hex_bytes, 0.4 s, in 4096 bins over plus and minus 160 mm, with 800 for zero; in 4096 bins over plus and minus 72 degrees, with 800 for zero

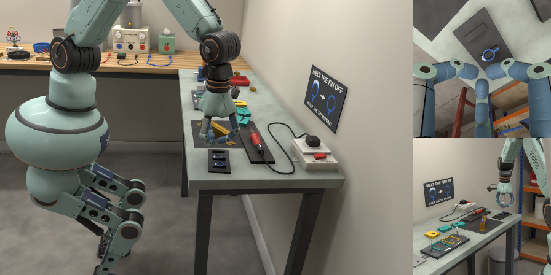R 46 404 760, 2 100 0, 43 -1 -90, 12, tips 0 -14 132, 12 7 133, -12 7 133. Base. Camera 462, 3 46 89, 100 -6 0

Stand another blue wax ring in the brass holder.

7F880393C7FE7FE852EA7800800800800800800800800800800800800
